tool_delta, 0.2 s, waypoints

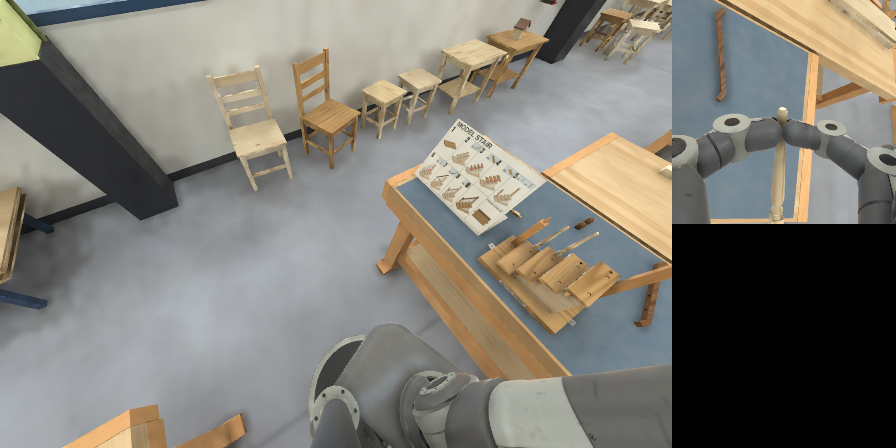R 898 409 69, 78 62 11, 50 -50 -70, 0, tips 0 -14 158, 30 100 174, 0 9 160, -30 101 174. Base. Camera 866, 0 84 54, 100 0 0

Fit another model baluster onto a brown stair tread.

R512483502497506506500t500503498i500501500m500495497 B500500500
